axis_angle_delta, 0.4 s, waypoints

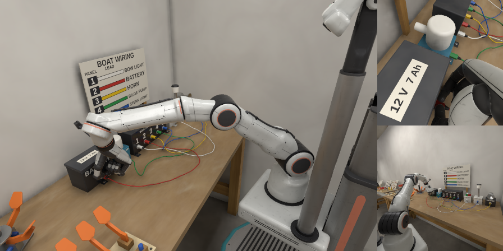R 636 488 850, 20 40 -89, 15 -91 -38, 0, tips 23 51 154, 26 78 157, 9 64 89, -15 62 79, -32 60 72. Base. Camera -108 814 1459, 58 -67 -46, -77 -64 -3

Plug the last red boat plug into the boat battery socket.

position: 1.1 0.0 0.1; rotation: 0.03 -0.32 -0.95 0.6; thumb: 0.6 2.3 -1.3; index: 0.5 -2.3 -1.5; middle: 0.0 0.0 -0.1; ring: 0.0 0.0 -0.1; little: 0.0 0.1 0.0
base: 0.0 0.0 0.0
